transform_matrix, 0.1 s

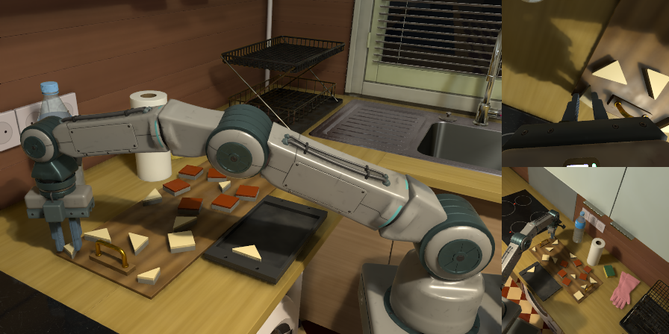R 760 -27 30, -1 0 -100, -98 -17 1, 22. Base. Camera 320 667 559, 10 -90 -43, -99 -12 2
matrix: 0.173 -0.985 -0.010 0.760 -0.985 -0.173 -0.002 -0.027 0.000 0.010 -1.000 0.030; gripper: 0.022
base: 0.000 0.000 0.000

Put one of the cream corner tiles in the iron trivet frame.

matrix: 0.173 -0.985 -0.010 0.760 -0.985 -0.173 -0.002 -0.027 0.000 0.010 -1.000 0.037; gripper: 0.000
